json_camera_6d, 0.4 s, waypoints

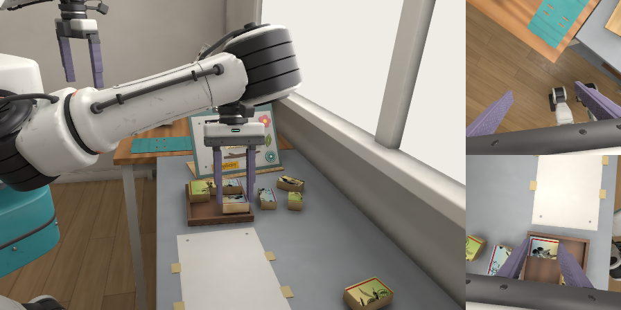R 4 95 728, 2 99 13, -98 4 -17, 58. L -432 -216 938, -3 92 39, 82 24 -51, 128. Base. Camera 422, 3 -92 -39
{"right": {"position": [0.004, 0.095, 0.728], "rotation": [0.172, 0.122, -0.977, -0.985, 0.038, -0.169], "gripper": 0.058}, "left": {"position": [-0.432, -0.216, 0.938], "rotation": [0.565, -0.308, 0.766, 0.825, 0.240, -0.512], "gripper": 0.128}, "base": [0.000, 0.000, 0.000]}

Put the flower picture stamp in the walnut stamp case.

{"right": {"position": [0.007, 0.104, 0.729], "rotation": [0.173, 0.122, -0.977, -0.985, 0.038, -0.169], "gripper": 0.048}, "left": {"position": [-0.432, -0.216, 0.938], "rotation": [0.565, -0.308, 0.766, 0.825, 0.240, -0.512], "gripper": 0.128}, "base": [0.000, 0.000, 0.000]}
